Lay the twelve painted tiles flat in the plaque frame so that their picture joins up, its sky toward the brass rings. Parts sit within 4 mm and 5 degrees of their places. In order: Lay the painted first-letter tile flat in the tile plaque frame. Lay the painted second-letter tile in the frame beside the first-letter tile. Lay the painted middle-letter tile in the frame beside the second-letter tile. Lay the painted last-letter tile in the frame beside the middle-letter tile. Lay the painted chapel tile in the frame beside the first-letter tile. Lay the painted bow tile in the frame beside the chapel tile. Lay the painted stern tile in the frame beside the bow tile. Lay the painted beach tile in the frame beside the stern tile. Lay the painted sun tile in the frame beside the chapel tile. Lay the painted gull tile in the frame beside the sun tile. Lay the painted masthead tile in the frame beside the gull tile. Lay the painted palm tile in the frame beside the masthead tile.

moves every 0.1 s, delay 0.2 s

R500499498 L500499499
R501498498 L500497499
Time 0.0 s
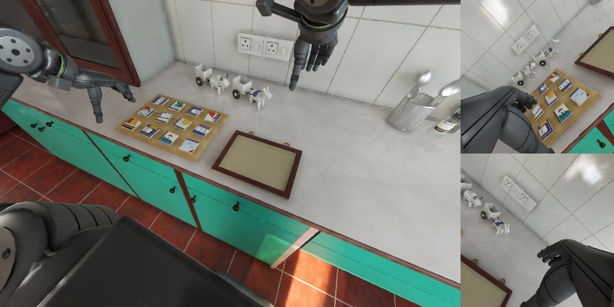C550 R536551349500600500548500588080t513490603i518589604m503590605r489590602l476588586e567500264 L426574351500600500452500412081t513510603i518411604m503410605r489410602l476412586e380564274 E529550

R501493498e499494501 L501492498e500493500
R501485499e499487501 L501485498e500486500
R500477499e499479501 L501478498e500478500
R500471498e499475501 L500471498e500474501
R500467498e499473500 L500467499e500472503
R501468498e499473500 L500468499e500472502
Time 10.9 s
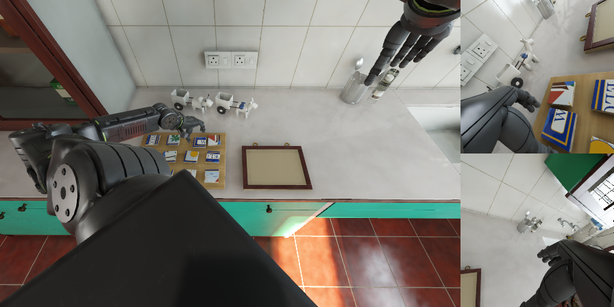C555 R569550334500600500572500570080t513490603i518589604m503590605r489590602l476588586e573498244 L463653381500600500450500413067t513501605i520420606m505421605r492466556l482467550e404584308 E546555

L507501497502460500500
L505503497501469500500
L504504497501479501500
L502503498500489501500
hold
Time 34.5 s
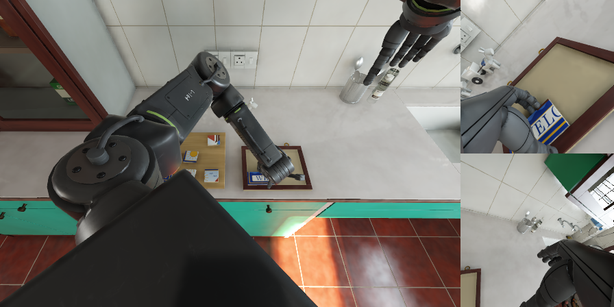C555 R568550334500600500572500570080t513490603i518589604m503590605r489590602l476588586e572498244 L534658334499599485496485401060t513497605i520424605m505424605r492467555l482468549e483566349 E546555

L498486504501499500500i500499500m500499500
L495486505502498500500
L486488511504494500500e490492503
L474490520504489500500l500500501e479490505
L461491530505483500500e466491506
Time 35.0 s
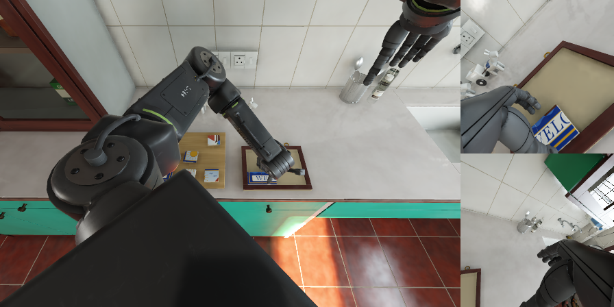C555 R568550334500600500572500570080t513490603i518589604m503590605r489590602l476588586e572498244 L532653338500599488500488401060t513497605i520424605m505425605r492467555l482468550e480563350 E546555

L448492538504478501500e456492505
L439493542504474501500e448492503
L434495543504472501500e445492500
L431496542504472501500e445494496
L429497539503471502500e448494493
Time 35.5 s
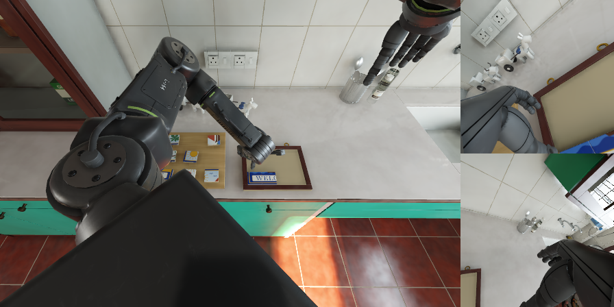C555 R568550334500600500572500570080t513490603i518589604m503590605r489590602l476588586e572498244 L509651355502600494534493406060t513497605i520424605m505424605r492467555l482468550e461559352 E546555

L428498537502471502500
L426499534502471502500
L425500531502471502500
L423500527502471502500
L422501524502471502500
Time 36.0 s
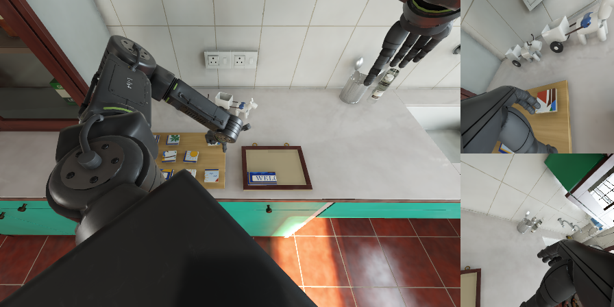C555 R568550334500600500572500570080t513490603i518589604m503590605r489590602l476588586e572498244 L481650370503600497567496426060t513497605i520424605m505424605r492467555l482468550e438557347 E546555

L422501521502471502500
L421502519501471502500
L421502516501471502500
L420504513501471502500
L420505510501472502500
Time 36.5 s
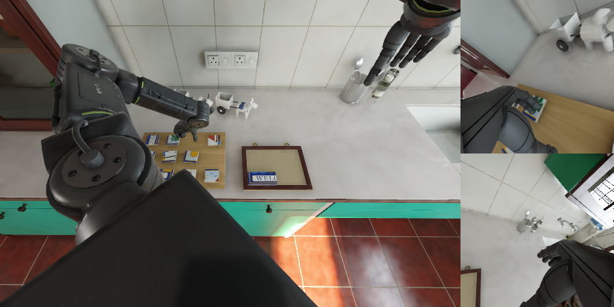C555 R569550334500600500572500570080t513490603i518589604m503590605r489590602l476588586e573498244 L447652380501600499592499461060t513497605i520424605m505424605r492467555l482468550e422557338 E546555

L425506506501474502500
L433507504501477502500
L448508501500483502500
L465508500500489501500
L481506500501494501500
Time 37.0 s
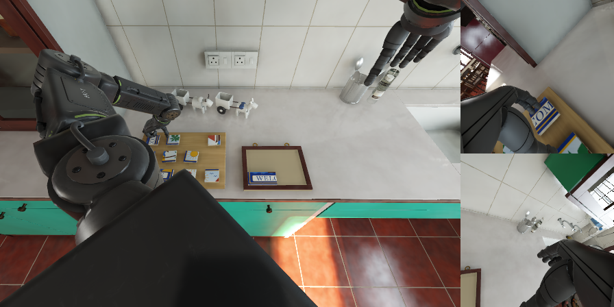C555 R569550334500600500572500570080t513490603i518589604m503590605r489590602l476588586e573498244 L417655383499600500600501496060t513497605i520424605m505424605r492467555l482468550e417557334 E546555

L492503499501497500500
hold
hold
hold
L500504497
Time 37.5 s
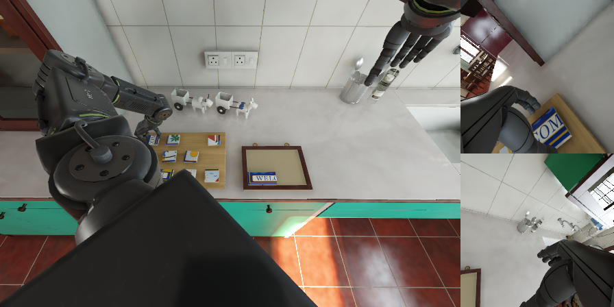C555 R569550334500600500572500570080t513490603i518589604m503590605r489590602l476588586e573498244 L412657383499600500600501502060t513497605i520424605m505424605r492467555l482468550e418558335 E546555

L500508496
L500511496
L500510497500499501500
L501506498e506506502
hold
L500499498500500500500
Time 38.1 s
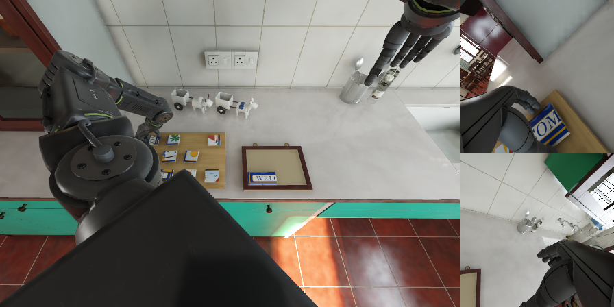C555 R569550334500600500572500570080t513490603i518589604m503590605r489590602l476588586e573498244 L412661382499600500600501502060t513497605i520424605m505424605r492467555l482468550e420560337 E546555

hold
hold
L500499499
Lt500495500i500505500m500505500
hold
Li500505500m500505500
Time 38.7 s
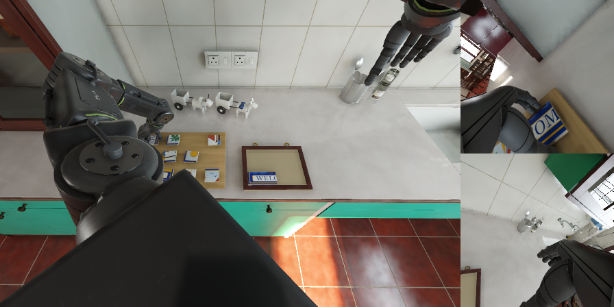C555 R569550334500600500572500570080t513490603i518589604m503590605r489590602l476588586e573498244 L412661382499600500600501503058t513496605i520425605m505425605r492467555l482468550e420560336 E546555

Lt500499500i500504500m500504500
Lt500496500i500502500m500502500l500499499
Lt500495500r500500498l500500498
L500497499t500493500
L500493499t500494500i500502500m500502499r500500498l500500498
L502490498500501500500r500500498
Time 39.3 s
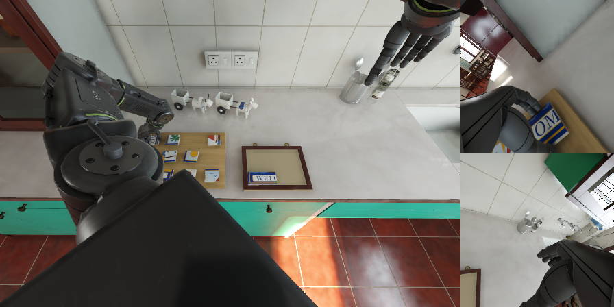C555 R569550334500600500572500570080t513490603i518589604m503590605r489590602l476588586e573498244 L412661382499600500600501503052t513494605i520429605m505429606r492467554l482467549e420560336 E546555

L507489496500502500500
L519489492500506500500r499499498l500499499
L534488488500511500500
L552488483500517500500
L567489479500522500500
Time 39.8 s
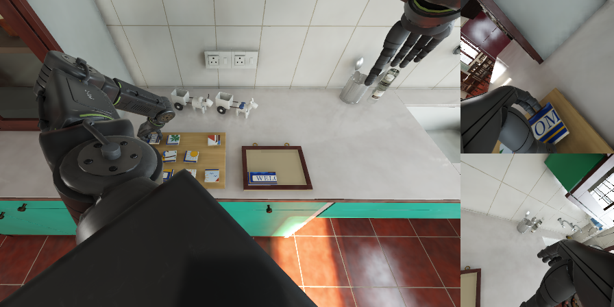C555 R569550334500600500572500570080t513490603i518589604m503590605r489590602l476588586e573498244 L417657381498600500600502497052t513493605i520429605m505429605r491466551l482466547e417558334 E546555

L576491475500525500500
L580492474500526499500
L581494473500527499500e527504520
L579495474499526499500e540496527
L578495476500526500500e555491532
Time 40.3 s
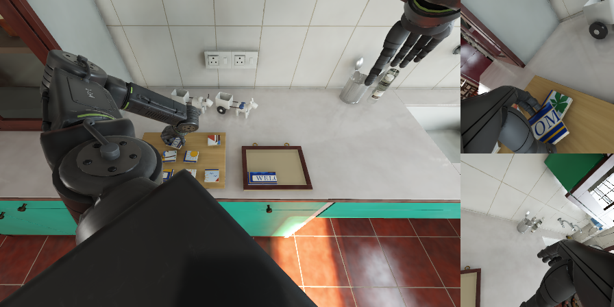C555 R569550334500600500572500570080t513490603i518589604m503590605r489590602l476588586e573498244 L448653371498600500592502462052t513493605i520429605m505429605r491466551l482466547e421559338 E546555

L578494476500526500500e565487532
L580495475500527500500e571488528
L582496473500527500500e577493522
L583497473500528500500e578496515
L583498472499528500500e577498508
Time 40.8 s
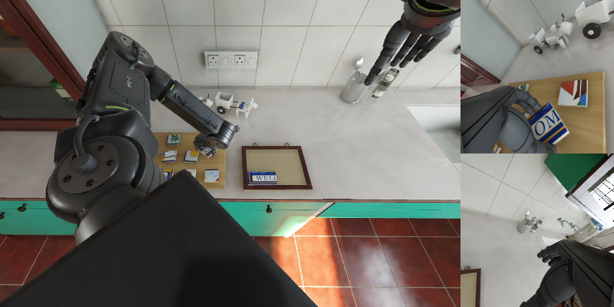C555 R569550334500600500572500570080t513490603i518589604m503590605r489590602l476588586e572498244 L486652360498600501568502426052t513493605i520429605m505429605r491466551l482466547e448555350 E546555

L584499472499528499500e574501501
L584499472499528499500e570504495
L584500472500528499500e566507490
L583502473500527499500e562507486
L580503474500526499500e559507482
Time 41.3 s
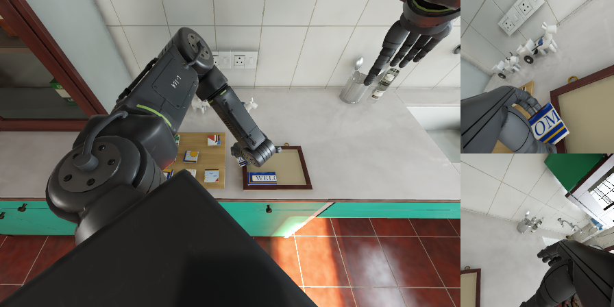C555 R568550334500600500572500570080t513490603i518589604m503590605r489590602l476588586e572498244 L518652350499600501536502407052t513493605i520429605m505429605r491466551l482466547e480556351 E546555

L572505477500524499500
L560506480500520499500
L542507487500514499500
L525506492500509499500
L511504496
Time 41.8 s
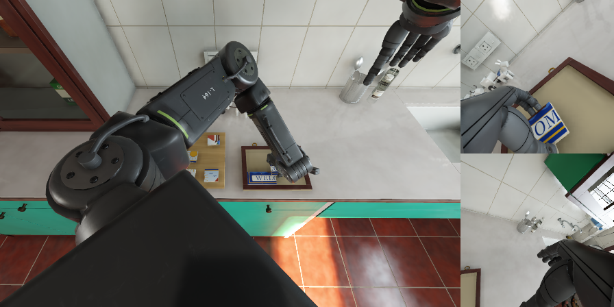C555 R568550334500600500572500570080t513490603i518589604m503590605r489590602l476588586e571498244 L548655341499600501502501400052t513493605i520429605m505429605r491466551l482466547e500559344 E546555

hold
hold
hold
Lt501495500i499503500m500502500l501500499
hold
L499499500
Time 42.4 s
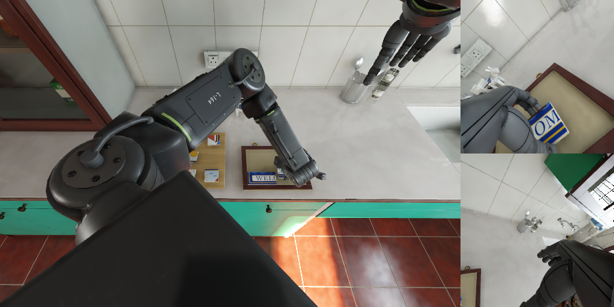C555 R568550334500600500572500570080t513490603i518589604m503590605r489590602l476588586e572498244 L550655340500600501500501400052t513493605i520429605m505429605r491466551l482466547e502561342 E546555

hold
L499500500
hold
hold
hold
